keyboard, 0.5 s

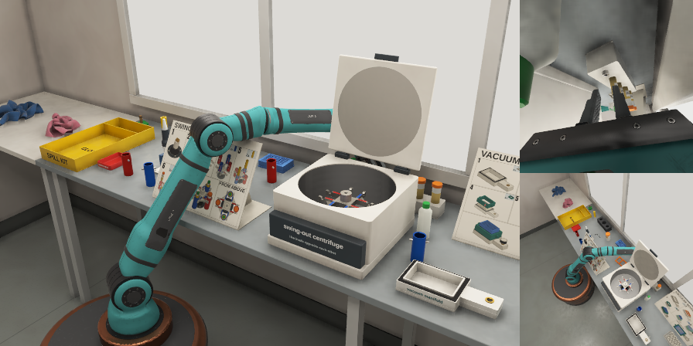R 408 854 1717, 40 72 -57, 81 0 58, 22. Base. Camera 1773, -1 44 90, 100 3 0

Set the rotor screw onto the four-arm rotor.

> d3 f7 s3
